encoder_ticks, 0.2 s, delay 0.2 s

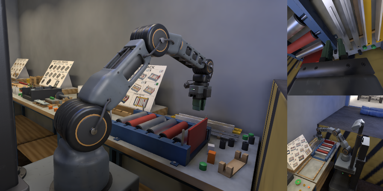R joints 14 36 71 -1 74 -83, 588 -133 128, -1 -1 -100, 94 -35 -1, 18. Torso joints 434. Base. Camera -189 -356 299, 81 56 -17, 58 -81 6
2205,2459,2853,2037,2885,1105,18,434,0,0,2048

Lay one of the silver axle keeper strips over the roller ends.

2196,2535,2851,2050,2804,897,18,434,0,0,2048
